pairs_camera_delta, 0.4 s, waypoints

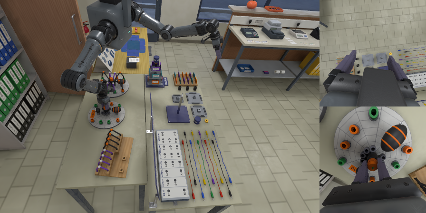R -437 5 1371, -9 68 73, 82 47 -33, 29. L 437 -395 1259, 42 66 62, -21 74 -64, 94. Base. Camera 1133, 8 -68 -73

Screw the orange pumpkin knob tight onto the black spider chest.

R: rotation rx=-3.9 ry=+31.9 rz=+34.2 grip=-28 | base forward=+0 left=+0 turn_left=+0.0
